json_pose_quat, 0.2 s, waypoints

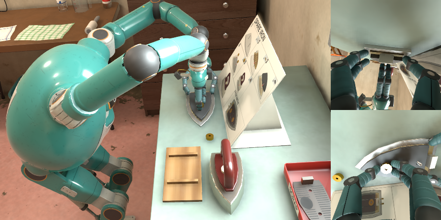R 490 -58 41, 0 1 -100, 7 100 1, 24, tips 0 -21 145, 12 19 146, -12 20 147. L 491 51 25, -5 -79 -61, 100 -1 -7, 76, tips 0 47 145, 12 -46 146, -12 -46 147. Base. Camera 495 -1163 830, -10 80 -59, 99 5 -9
{"right": {"position": [0.490, -0.058, 0.041], "rotation": [0.000, -0.036, -0.999, -0.003], "gripper": 0.024, "thumb": [0.000, -0.021, 0.145], "index": [0.012, 0.019, 0.146], "middle": [-0.012, 0.020, 0.147]}, "left": {"position": [0.491, 0.051, 0.025], "rotation": [0.292, 0.625, 0.642, -0.335], "gripper": 0.076, "thumb": [0.000, 0.047, 0.145], "index": [0.012, -0.046, 0.146], "middle": [-0.012, -0.046, 0.147]}, "base": [0.000, 0.000, 0.000]}

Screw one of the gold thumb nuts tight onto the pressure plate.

{"right": {"position": [0.492, -0.058, 0.045], "rotation": [0.000, 0.105, -0.994, -0.001], "gripper": 0.025, "index": [0.012, 0.020, 0.146]}, "left": {"position": [0.489, 0.051, 0.016], "rotation": [0.280, 0.623, 0.647, -0.340], "gripper": 0.075, "index": [0.012, -0.045, 0.147]}}
